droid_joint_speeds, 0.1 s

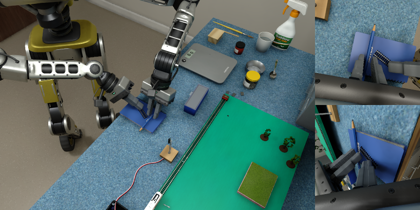R joints 73 -15 -111 79 -153 38 -22, 368 283 31, 36 68 -64, -30 -56 -77, 0. L joints 27 74 -43 110 77 -61 -16, 408 326 28, 24 -24 -94, -71 -71 0, 17. Torso joints 399. Camera 935 239 770, -60 12 -79, 18 98 1

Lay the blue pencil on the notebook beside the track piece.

[0.00, 0.00, 0.00, 0.01, -0.01, 0.00, 0.00, 1.00, 0.05, 0.08, 0.05, 0.12, 0.03, -0.07, 0.16, 0.84, 0.000]
